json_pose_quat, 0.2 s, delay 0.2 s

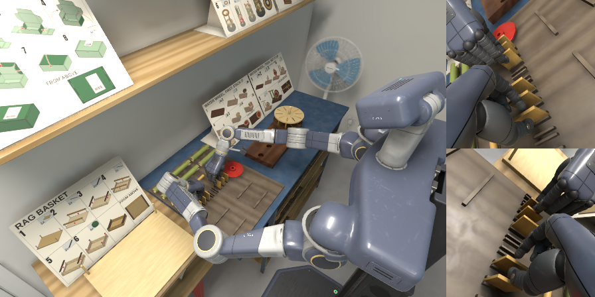R 604 -3 65, 0 0 -100, 0 100 0, 6, tips 15 32 124, 16 62 125, 6 44 74, -10 40 66, -22 39 59. L 604 135 65, 0 0 -100, 0 100 0, 5, tips 15 -32 124, 15 -61 125, 6 -44 74, -10 -40 66, -21 -39 60. Base. Camera 83 594 990, 46 -58 -67, -79 -61 -2
{"right": {"position": [0.604, -0.003, 0.065], "rotation": [0.000, 0.002, -1.000, 0.000], "gripper": 0.006, "thumb": [0.015, 0.032, 0.124], "index": [0.016, 0.062, 0.125], "middle": [0.006, 0.044, 0.074], "ring": [-0.010, 0.040, 0.066], "little": [-0.022, 0.039, 0.059]}, "left": {"position": [0.604, 0.135, 0.065], "rotation": [0.002, -0.002, -1.000, -0.001], "gripper": 0.005, "thumb": [0.015, -0.032, 0.124], "index": [0.015, -0.061, 0.125], "middle": [0.006, -0.044, 0.074], "ring": [-0.010, -0.040, 0.066], "little": [-0.021, -0.039, 0.060]}, "base": [0.000, 0.000, 0.000]}

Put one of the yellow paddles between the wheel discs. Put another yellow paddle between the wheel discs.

{"right": {"position": [0.604, -0.003, 0.066], "rotation": [0.000, 0.002, -1.000, 0.001], "gripper": 0.000, "thumb": [0.015, 0.035, 0.124], "index": [0.016, 0.058, 0.125], "ring": [-0.010, 0.040, 0.065], "little": [-0.021, 0.039, 0.058]}, "left": {"position": [0.604, 0.136, 0.065], "gripper": 0.000, "thumb": [0.015, -0.037, 0.124], "index": [0.016, -0.057, 0.125], "middle": [0.006, -0.044, 0.075], "little": [-0.022, -0.039, 0.060]}}
